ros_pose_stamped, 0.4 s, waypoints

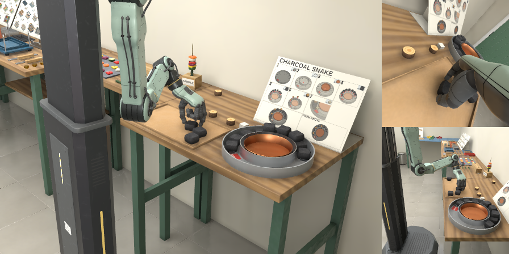R 464 147 32, 0 0 -100, 52 -85 0, 32, tips 19 21 148, 19 92 150, 8 52 89, -13 49 79. Base. Camera -647 -1196 836, 57 70 -43, 78 -63 3
pose: {position: {x: 0.4644, y: 0.1472, z: 0.0319}, orientation: {x: 0.963, y: 0.270, z: 0.001, w: 0.002}}
gripper: {position: 0.0323}
thumb: {thumb_x: 0.0192, thumb_y: 0.0206, thumb_z: 0.1485}
index: {index_x: 0.0192, index_y: 0.0922, index_z: 0.1502}
middle: {middle_x: 0.0083, middle_y: 0.0519, middle_z: 0.0891}
ring: {ring_x: -0.0133, ring_y: 0.0486, ring_z: 0.0795}
base: {forward: 0.0000, left: 0.0000, turn_left: 0.000}

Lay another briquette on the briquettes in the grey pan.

pose: {position: {x: 0.4645, y: 0.1472, z: 0.0321}, orientation: {x: 0.963, y: 0.270, z: 0.001, w: 0.002}}
gripper: {position: 0.0119}
thumb: {thumb_x: 0.0198, thumb_y: 0.0324, thumb_z: 0.1476}
index: {index_x: 0.0207, index_y: 0.0775, index_z: 0.1483}
middle: {middle_x: 0.0083, middle_y: 0.0521, middle_z: 0.0883}
ring: {ring_x: -0.0133, ring_y: 0.0486, ring_z: 0.0780}
